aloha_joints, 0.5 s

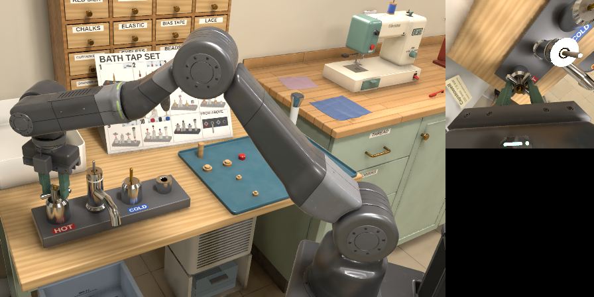R joints -10 56 51 0 73 97, 722 56 109, 0 0 -100, -100 -7 0, 33. Torso joints 426. Camera 158 769 760, 22 -83 -51, -95 -30 9
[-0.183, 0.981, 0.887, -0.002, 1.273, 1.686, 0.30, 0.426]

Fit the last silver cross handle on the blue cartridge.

[-0.182, 0.982, 0.886, -0.002, 1.275, 1.685, 0.44, 0.426]
